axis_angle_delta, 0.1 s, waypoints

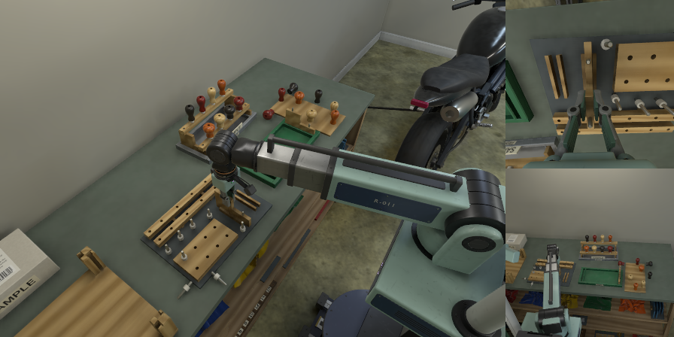R 619 162 944, 0 0 -100, 3 100 0, 11. Base. Camera 210 593 1732, 40 -55 -74, -81 -58 -1

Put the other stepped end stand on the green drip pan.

position: 0.0 -0.2 1.7; gripper: 0.0
base: 0.0 0.0 0.0
